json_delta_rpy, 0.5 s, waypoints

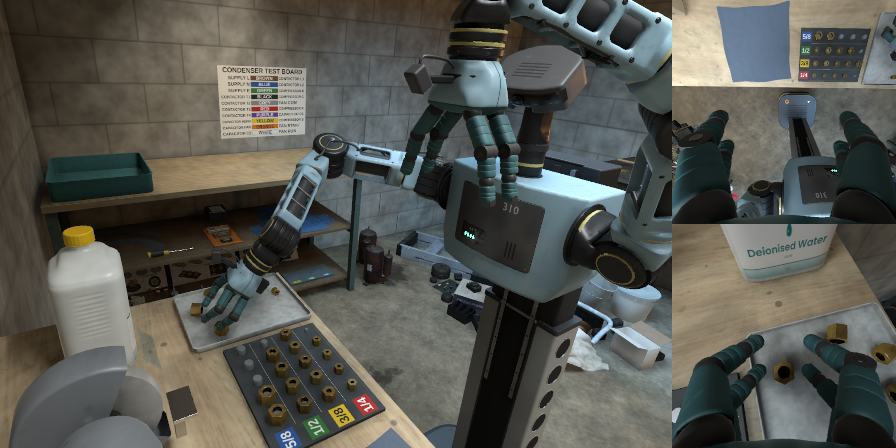R 646 -258 58, 62 -16 -77, -26 -97 0, 40, tips 19 -28 131, 19 28 131, -19 28 131, -19 -28 131. L 443 157 452, 0 0 -100, 0 -100 0, 112, tips 19 66 131, 19 -66 131, -19 -66 131, -19 66 131. Base. Camera 819 489 581, -49 -78 -38, -86 52 5

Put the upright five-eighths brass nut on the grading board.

{"right": {"position": {"x": -0.4, "y": 0.5, "z": -18.8}, "rotation": {"roll": 0.1, "pitch": 0.1, "yaw": 3.3}, "grip": 0.25, "thumb": {"thumb_x": 0.0, "thumb_y": 6.0, "thumb_z": 0.0}, "index": {"index_x": 0.0, "index_y": -6.0, "index_z": 0.0}, "middle": {"middle_x": 0.0, "middle_y": -5.0, "middle_z": 0.0}, "ring": {"ring_x": 0.0, "ring_y": 5.0, "ring_z": 0.0}}, "left": {"position": {"x": -0.3, "y": 0.3, "z": 0.1}}, "base": {"forward": -0.1, "left": 0.0, "turn_left": 0.0}}
